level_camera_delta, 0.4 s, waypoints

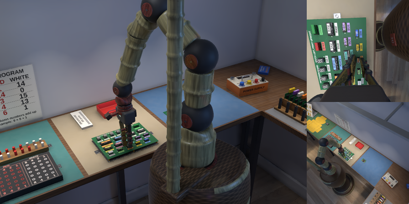R -126 948 1316, 4 100 -2, 51 -4 -86, 16. Base. Camera 990, -1 49 87, 100 1 0

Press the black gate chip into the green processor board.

R502451500500500501540 B500500500
